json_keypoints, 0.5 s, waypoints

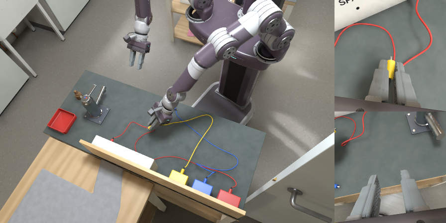R 434 -277 186, 62 17 -76, 25 -97 -1, 34. L 591 -43 85, 57 -24 -79, -39 -92 0, 12. Base. Camera 828 395 1163, -28 -36 -89, -66 75 -9
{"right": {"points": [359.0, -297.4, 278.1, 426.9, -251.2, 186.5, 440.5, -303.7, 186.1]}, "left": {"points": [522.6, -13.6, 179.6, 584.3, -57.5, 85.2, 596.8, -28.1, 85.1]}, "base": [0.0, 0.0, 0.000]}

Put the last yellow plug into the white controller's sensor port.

{"right": {"points": [358.8, -297.4, 278.1, 426.8, -251.2, 186.5, 440.3, -303.7, 186.1]}, "left": {"points": [568.3, 10.1, 157.3, 651.6, 12.3, 70.4, 648.6, 32.0, 70.4]}}
